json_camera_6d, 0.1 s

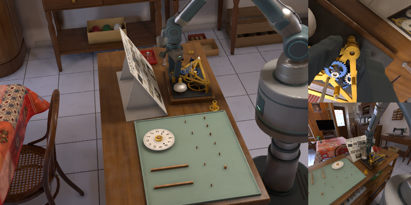R 89 -159 2073, 0 72 70, -45 -62 64, 31. Base. Camera 1242, -5 -79 -61
{"arm": {"position": [0.089, -0.159, 2.073], "rotation": [-0.895, 0.307, -0.323, -0.446, -0.624, 0.641], "gripper": 0.031}, "base": [0.000, 0.000, 0.000]}

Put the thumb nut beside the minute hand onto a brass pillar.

{"arm": {"position": [0.088, -0.160, 2.072], "rotation": [-0.858, 0.348, -0.378, -0.514, -0.595, 0.618], "gripper": 0.038}, "base": [0.000, 0.000, 0.000]}
